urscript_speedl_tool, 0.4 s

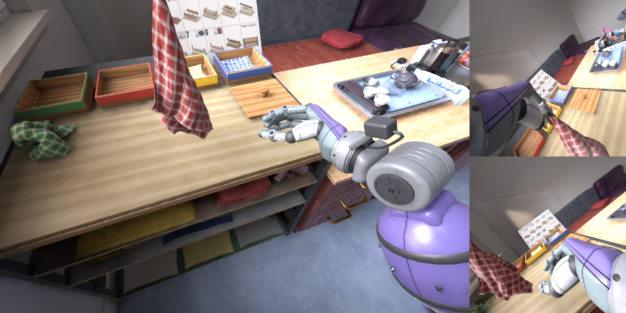R 65 264 298, -90 35 26, 28 0 96, 22, tips 15 28 124, 21 65 126, 4 65 125, -12 66 121. L -115 60 365, 4 98 19, -26 20 -94, 0, tips 13 -52 120, 23 -50 125, 3 -52 128, -13 -47 122. Base. Head 0 50. Camera 435, 0 77 64, 100 0 0

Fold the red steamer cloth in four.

speedl(in_tool([0.003, -0.004, 0.005, -0.07, 0.05, 0.02]), a=5) # right
rq_move(195) # right
set_thumb([0.000, 0.000, 0.000]) # right
set_index([0.000, 0.000, 0.000]) # right
set_middle([0.000, 0.000, 0.000]) # right
set_ring([0.000, 0.000, 0.000]) # right
speedl(in_tool([0.000, -0.005, 0.002, 0.02, -0.08, -0.42]), a=5) # left
rq_move(255) # left
set_thumb([0.000, 0.000, 0.000]) # left
set_index([0.000, 0.000, 0.000]) # left
set_middle([0.000, 0.000, 0.000]) # left
set_ring([0.000, 0.000, 0.000]) # left
set_base([0.000, 0.000, 0.000])
set_head([0.00, 0.00])
